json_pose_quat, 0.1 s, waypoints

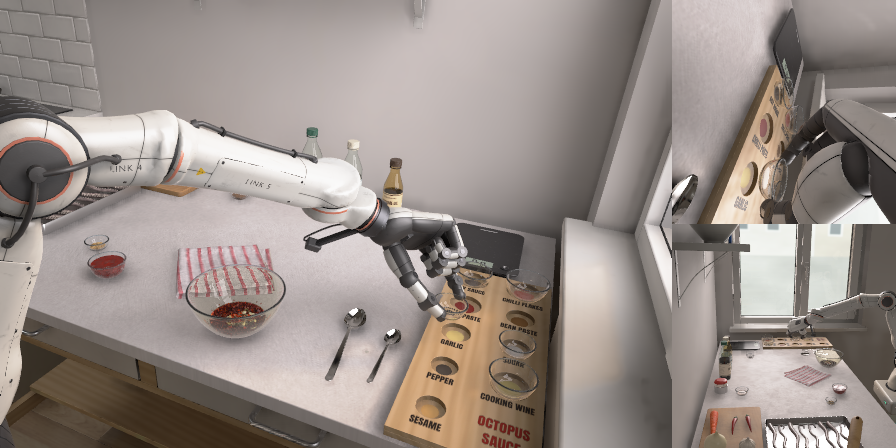R 657 -380 80, -11 -69 -71, 99 -17 1, 34, tips 22 29 177, 22 105 178, 9 64 89, -14 60 80, -31 59 72. Base. Camera -87 -526 568, 81 40 -44, 46 -88 5
{"arm": {"position": [0.657, -0.380, 0.080], "rotation": [0.247, 0.707, 0.596, -0.288], "gripper": 0.034, "thumb": [0.022, 0.029, 0.177], "index": [0.022, 0.105, 0.178], "middle": [0.009, 0.064, 0.089], "ring": [-0.014, 0.060, 0.080], "little": [-0.031, 0.059, 0.072]}, "base": [0.000, 0.000, 0.000]}

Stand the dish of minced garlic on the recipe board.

{"arm": {"position": [0.657, -0.391, 0.067], "rotation": [0.249, 0.707, 0.594, -0.290], "gripper": 0.018, "thumb": [0.023, 0.041, 0.175], "index": [0.023, 0.093, 0.176], "ring": [-0.014, 0.060, 0.079], "little": [-0.030, 0.058, 0.074]}}
